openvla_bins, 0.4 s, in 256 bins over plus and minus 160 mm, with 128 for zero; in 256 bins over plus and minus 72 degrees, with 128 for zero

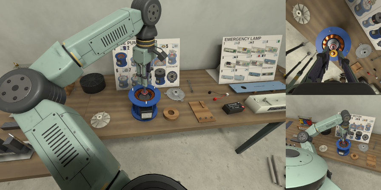R 9 -67 519, 0 73 68, 58 -55 59, 24. Base. Camera 514, 0 -73 -68

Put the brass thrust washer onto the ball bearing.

127 147 146 128 128 128 30 128 128 128
